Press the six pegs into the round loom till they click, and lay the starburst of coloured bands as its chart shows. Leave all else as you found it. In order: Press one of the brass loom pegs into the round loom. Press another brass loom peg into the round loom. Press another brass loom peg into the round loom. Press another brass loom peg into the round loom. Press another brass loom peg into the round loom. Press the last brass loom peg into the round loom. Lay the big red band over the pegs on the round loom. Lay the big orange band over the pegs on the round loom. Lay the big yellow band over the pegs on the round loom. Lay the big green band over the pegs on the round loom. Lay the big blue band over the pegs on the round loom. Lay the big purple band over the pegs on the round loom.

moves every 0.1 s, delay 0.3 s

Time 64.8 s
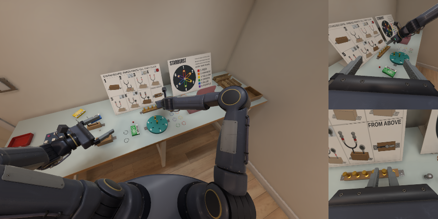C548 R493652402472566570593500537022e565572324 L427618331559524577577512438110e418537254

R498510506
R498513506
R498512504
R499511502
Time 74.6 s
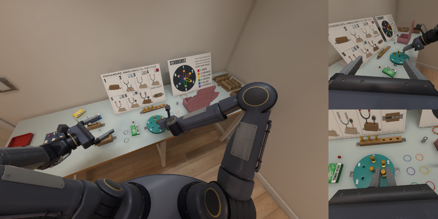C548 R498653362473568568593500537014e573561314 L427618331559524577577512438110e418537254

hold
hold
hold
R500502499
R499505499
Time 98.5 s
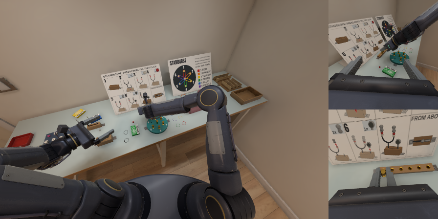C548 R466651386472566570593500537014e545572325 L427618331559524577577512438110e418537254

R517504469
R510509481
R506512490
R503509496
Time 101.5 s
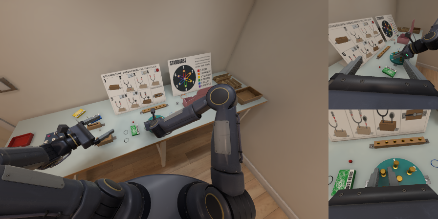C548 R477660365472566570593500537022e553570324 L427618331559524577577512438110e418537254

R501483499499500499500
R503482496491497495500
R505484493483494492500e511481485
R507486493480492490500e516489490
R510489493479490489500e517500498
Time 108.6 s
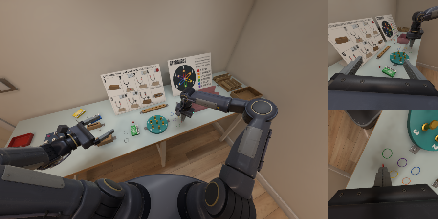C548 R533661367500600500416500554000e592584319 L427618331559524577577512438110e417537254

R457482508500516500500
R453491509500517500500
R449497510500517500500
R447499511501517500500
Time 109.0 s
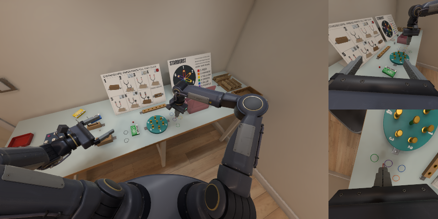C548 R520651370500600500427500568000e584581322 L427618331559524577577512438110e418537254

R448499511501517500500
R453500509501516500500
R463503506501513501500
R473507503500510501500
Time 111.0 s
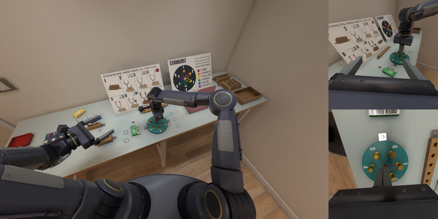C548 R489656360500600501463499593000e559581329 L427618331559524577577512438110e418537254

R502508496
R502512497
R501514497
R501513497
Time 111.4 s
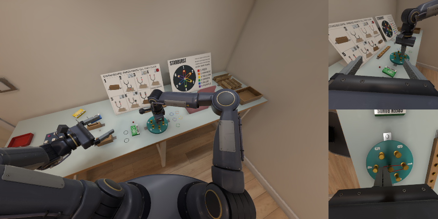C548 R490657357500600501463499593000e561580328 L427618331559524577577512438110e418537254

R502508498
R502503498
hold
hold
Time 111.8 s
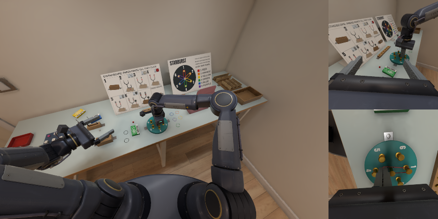C548 R490662357500600501463499593000e561582329 L427618331559524577577512438110e418537254

R503500499499491500500e503506502
R505500500499481500500
R507501502499466500500
R507501503499454499500
R507500504499447499500
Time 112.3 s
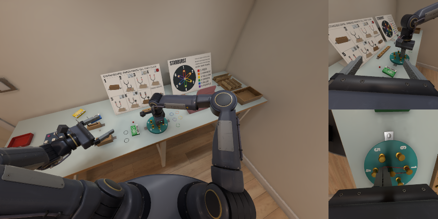C548 R490662357500600501459499591000e561583330 L427618331559524577577512438110e418537254

R506500506500448500500
R505500506500452500500
R504501507500456499500
R502501507499454499500
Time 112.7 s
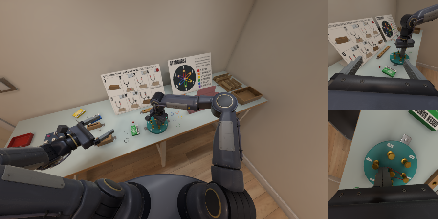C548 R492663359500600500414500551000e564587331 L427618331559524577577512438110e418537254

R501500507499450499500
R500500507500454499500
R498500508500463499500
R497500507500478499500
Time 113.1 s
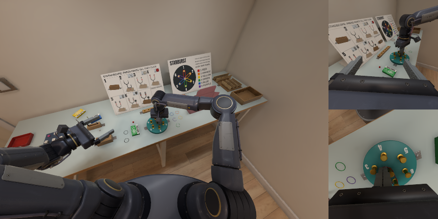C548 R493663363499600500401499485000e565591332 L427618331559524577577512438110e418537254

R496500506
R495500506501503500500
R495500505501511500500
R494500503501516500500
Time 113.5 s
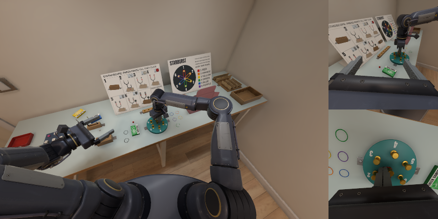C548 R492663366500600499422500438000e562594334 L427618331559524577577512438110e418537254

R494500501500519500500e494503501
R496500499500516500500
R499499499501510500508
R500499499501505500500
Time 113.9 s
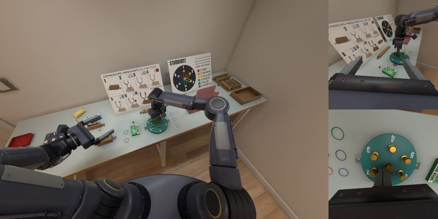C548 R489663368500600500415500448000e559594334 L427618331559524577577512438110e418537254

hold
hold
hold
hold
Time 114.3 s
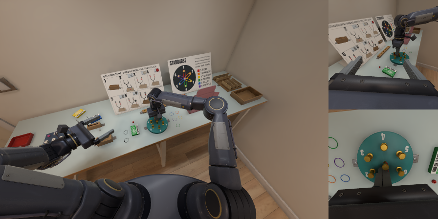C548 R488663367500600500407500463000e558594334 L427618331559524577577512438110e418537254

R500498499
R500494499
R501490499
R501484499
R500480499
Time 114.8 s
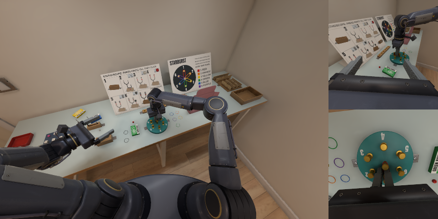C548 R488663367500600500407500463005e558594334 L427618331559524577577512438110e418537254

R500480499
R501484499
hold
R501496499
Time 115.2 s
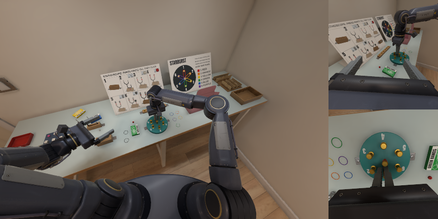C548 R488657367500600500407500463006e558591333 L427618331559524577577512438110e418537254

R501499499
hold
hold
hold
hold
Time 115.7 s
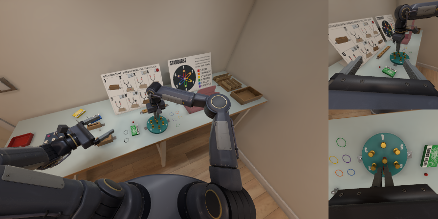C548 R488653367500600500407500463006e558589333 L427618331559524577577512438110e418537254

R502500499
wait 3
R508499505500513500509
R516500511500526500500
R523500515500534500500
R524500517500537500500
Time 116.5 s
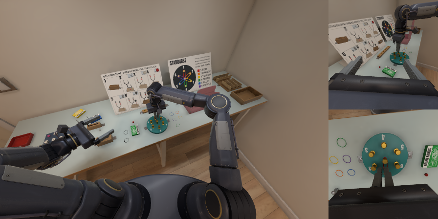C548 R488653367500600500407500463006e558590333 L427618331559524577577512438110e418537254

R524500518500538500500
R525500518501539500500
R525500517501540500500
R525500517500540500500
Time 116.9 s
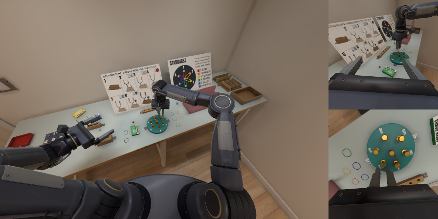C548 R496653373500600499400500508015e562588332 L427618331559524577577512438110e418537254

R526500518500540500500
R525501518501540500500
R524502516501539500500
R524504515500537500500
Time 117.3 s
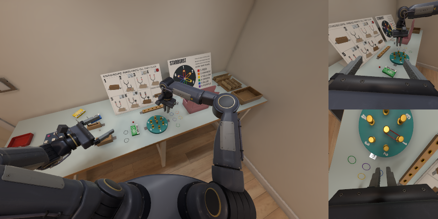C548 R506653381500600499421500562015e566587331 L427618331559524577577512438110e418537254

R525509515500528500500
R523514513500516500500
R519514509500507500500
R514511505
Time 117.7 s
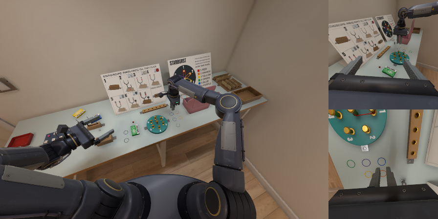C548 R517654389500600500468500595015e568587330 L427618331559524577577512438110e418537254

R507506501501500500500
hold
R500499499
hold
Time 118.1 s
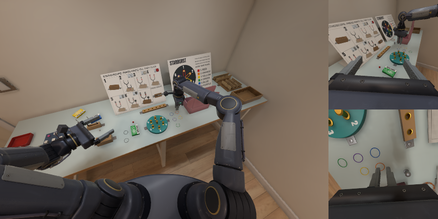C548 R525660393500600499483501599015e571591331 L427618331559524577577512438110e418537254

hold
hold
R501506499
R501512499
R501515499
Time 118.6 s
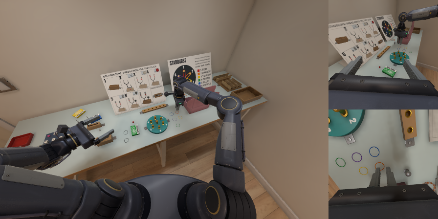C548 R525661394500600500483500599015e571591331 L427618331559524577577512438110e418537254

R500513499
R500509499
R500505499
R501502500
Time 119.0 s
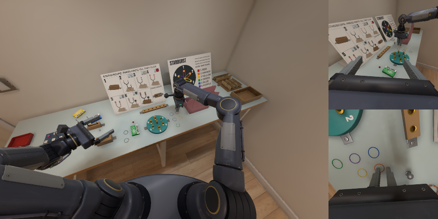C548 R525665394500600500483500599015e571593331 L427618331559524577577512438110e418537254

hold
hold
R501500499500500500497
R501500499500500500496
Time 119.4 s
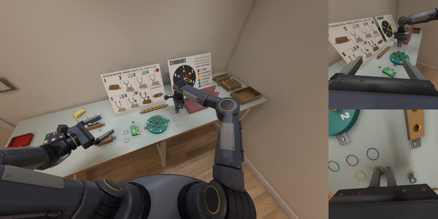C548 R525668394500600500483500599014e571594332 L427618331559524577577512438110e418537254

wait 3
R500500499500500500497
hold
R500500499500500500497
hold
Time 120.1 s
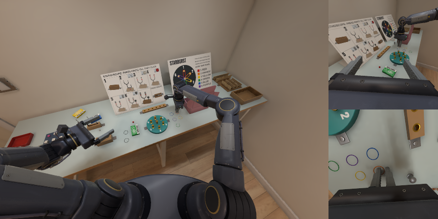C548 R525668394500600500483500599010e571595332 L427618331559524577577512438110e418537254

hold
R500499499
R500493499
R500486499
R500481499
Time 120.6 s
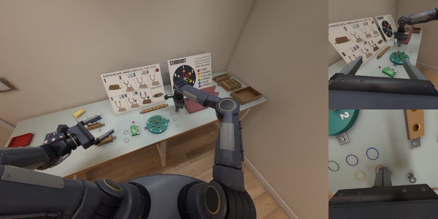C548 R525668394500600500483500599000e571595332 L427618331559524577577512438110e418537254

R501482499
R501489499
hold
R500499499
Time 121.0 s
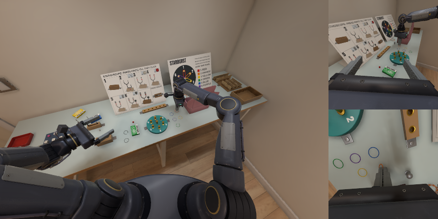C548 R525663394500600500483500599000e571592331 L427618331559524577577512438110e418537254

hold
R499498498500501500500
R494495494500508500500
R486490489500515500500
R476487483500524500500
R468487478500531500500
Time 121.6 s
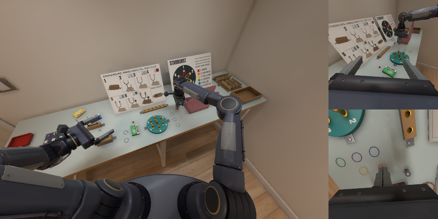C548 R525661394500600500483500599000e571591331 L427618331559524577577512438110e418537254

R464491475500535500500
R464496475500535500500
R469499479501530500500
R477503483500524500500
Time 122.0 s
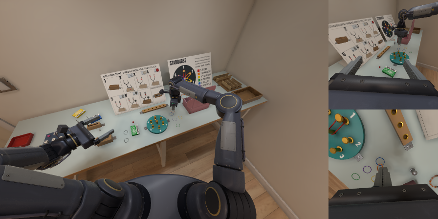C548 R516656387500600500517500599000e568586330 L427618331559524577577512438110e418537254

R486508489500515501500
R492512493
R495510494500501500500
R495506493
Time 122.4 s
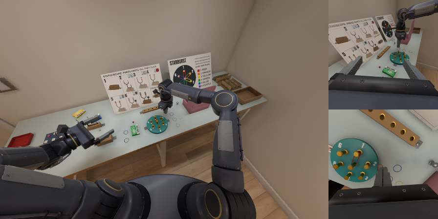C548 R502656379501600500557500582000e561582329 L427618331559524577577512438110e418537254

R496502492
R497500493
R498497497
R500494499
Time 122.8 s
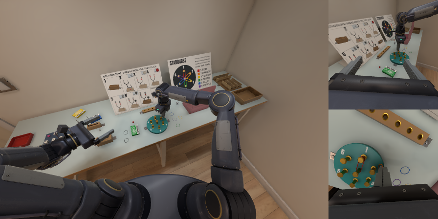C548 R499660376500600500562500579000e560583330 L427618331559524577577512438110e418537254

R501491499
R501490499
R500493498
R499496497
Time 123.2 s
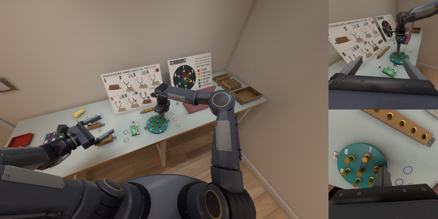C548 R498659374500600500562500579000e560582330 L427618331559524577577512438110e418537254

R496498493
R493499489
R491499487
R491499486
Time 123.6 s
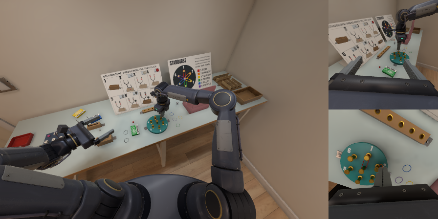C548 R498657374500600500562500579000e560580329 L427618331559524577577512438110e418537254

R491498487
R491497487
R491497487
R491498487
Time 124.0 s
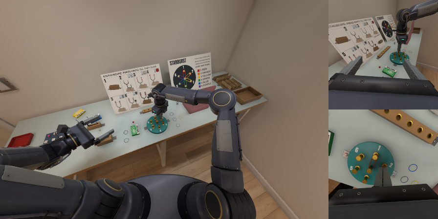C548 R494656369500600500562500579000e558579328 L427618331559524577577512438110e418537254

R490499486
R490499485
R492499486
R493500488
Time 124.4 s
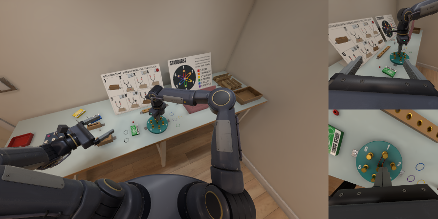C548 R490656364500600500562500579000e557577328 L427618331559524577577512438110e418537254

R495501492
R497502495
R500506498
R501510499
